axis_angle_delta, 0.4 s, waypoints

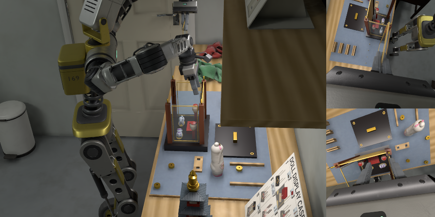R 429 -149 301, 22 -5 -97, -25 -97 0, 49. L 432 228 414, -12 -52 -84, -98 22 1, 3. Base. Camera 217 -1663 1186, 4 84 -54, 99 -8 -6

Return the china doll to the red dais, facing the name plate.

right position: 1.5 -4.7 0.8; rotation: -0.01 -0.01 -1.00 26.4; gripper: 5.4
left position: 0.0 0.0 0.0; gripper: 0.0
